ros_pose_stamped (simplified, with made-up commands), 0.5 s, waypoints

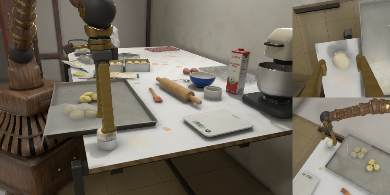R 965 -444 94, 3 -1 -100, -71 71 -2, 93. Camera 1364 -984 418, -41 84 -35, 90 44 1
pose: {position: {x: 0.9646, y: -0.4438, z: 0.0940}, orientation: {x: -0.382, y: 0.924, z: -0.009, w: 0.010}}
gripper: {position: 0.0931}

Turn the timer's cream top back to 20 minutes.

pose: {position: {x: 0.9196, y: -0.4222, z: 0.1721}, orientation: {x: -0.377, y: 0.911, z: -0.126, w: 0.113}}
gripper: {position: 0.1019}
